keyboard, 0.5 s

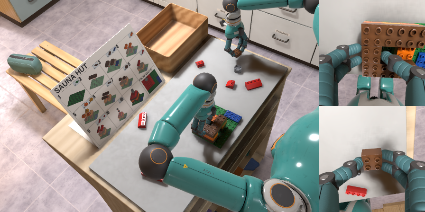R 207 1027 1032, 12 98 -13, 79 -1 62, 26, tips 0 -21 145, 12 22 146, -12 22 146. L 38 1009 646, -2 100 -1, 61 2 79, 30, tips 0 23 145, 12 -24 146, -12 -24 147. Base. Camera 1951, -10 80 59, 99 13 0

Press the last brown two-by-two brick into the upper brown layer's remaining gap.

R> a50 r25 s126 k1 q5 l2 x15 L> a33 r36 s27 q2 z12 thumb 0 7 1 index 0 -3 0 middle 0 -4 0
